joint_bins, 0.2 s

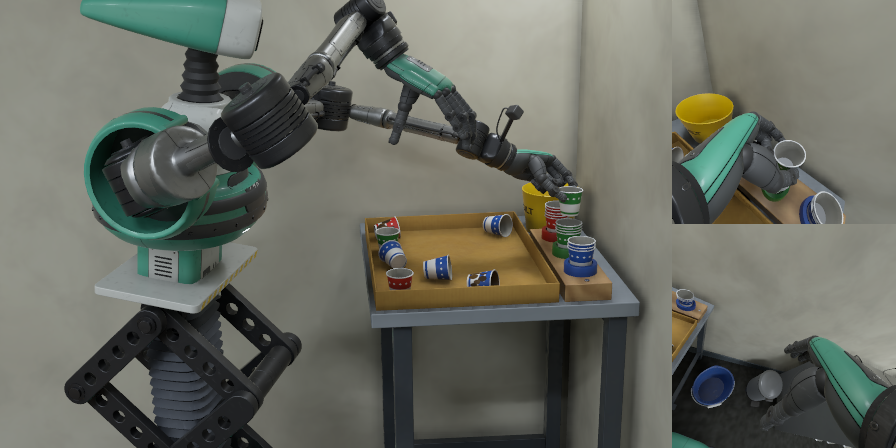R joints 121 28 -77 110 -98 100 -101, 431 -6 387, 0 0 -100, 100 0 0, 96, tips 15 -12 123, 21 106 124, 4 106 125, -13 107 122, -28 104 102. L joints 48 79 -51 98 29 -41 128, 616 471 164, 71 -31 -63, -40 -91 0, 25, tips 15 -18 124, 15 -72 125, 7 -44 67, -10 -42 59, -22 -40 53. Torso joints 251. Base. Camera 719 -1469 748, -28 91 -32, 96 28 -4

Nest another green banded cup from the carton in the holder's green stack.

128 128 128 128 128 128 128 255 128 128 128 128 128 128 128 128 128 128 128 128 128 128 128 124 127 127 128 121 130 134 26 128 128 128 128 128 128 128 128 128 128 128 128 128 128 128 128 128 128 128
